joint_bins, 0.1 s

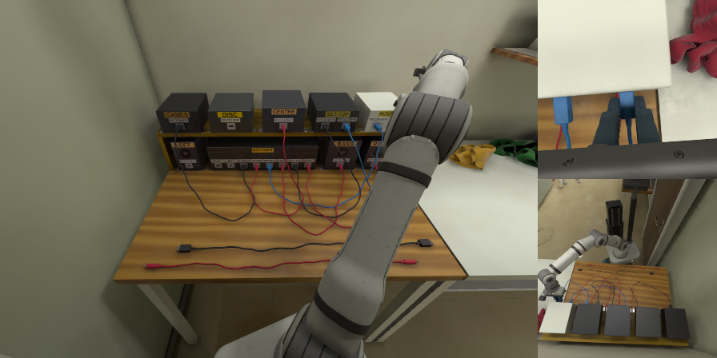R joints 56 36 58 14 68 -39, 496 -560 993, 35 -14 -93, -35 -94 0, 15. Torso joints 319. Base. Head -21 41. Camera 2 119 1359, 70 -27 -66, -36 -93 0

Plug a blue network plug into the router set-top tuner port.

127 129 126 128 129 129 0 128 128 128 128 128 128
